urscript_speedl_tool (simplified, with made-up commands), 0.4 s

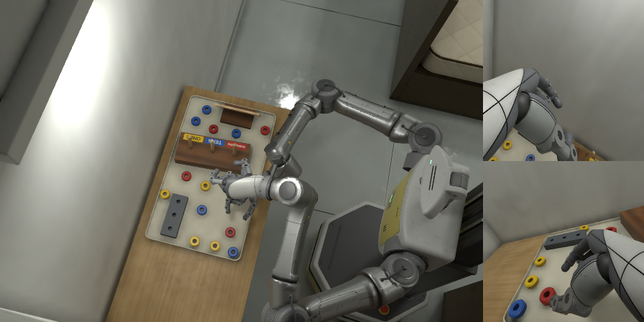R 24 1665 473, -30 59 -75, -93 0 37, 27, tips 14 20 134, 16 81 135, 7 47 80, -11 43 71. L -13 1328 514, -36 57 74, 90 0 44, 27, tips 15 -21 123, 16 -81 124, 7 -47 80, -11 -43 71. Camera 2517, 2 93 37, 100 -2 0

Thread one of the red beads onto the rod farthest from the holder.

right: speedl(in_tool([-0.019, -0.001, 0.022, 0.01, 0.00, 0.00]), a=5)
right: rq_move(188)
right: set_thumb([0.000, 0.000, 0.000])
right: set_index([0.000, 0.000, 0.000])
right: set_middle([0.000, 0.000, 0.000])
right: set_ring([0.000, 0.000, 0.000])
left: speedl(in_tool([0.000, 0.000, 0.000, 0.00, 0.00, 0.00]), a=5)
left: rq_move(188)
left: set_thumb([0.000, 0.000, 0.000])
left: set_index([0.000, 0.000, 0.000])
left: set_middle([0.000, 0.000, 0.000])
left: set_ring([0.000, 0.000, 0.000])
